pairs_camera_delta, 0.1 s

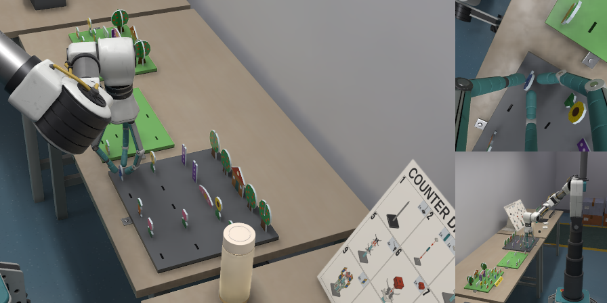R -243 36 1743, -5 80 60, 91 -21 35, 19, tips 0 -16 199, 14 8 200, -14 8 199. Base. Camera 1124, 5 -80 -60

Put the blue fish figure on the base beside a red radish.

position x=+0 y=+1 z=+1 rotation rx=-0.1 ry=+0.0 rz=+0.0 grip=-7 thumb thumb_x=+0 thumb_y=+5 thumb_z=+0 index index_x=-5 index_y=-3 index_z=+0 middle middle_x=+4 middle_y=-3 middle_z=+0 | base forward=+0 left=+0 turn_left=+0.0
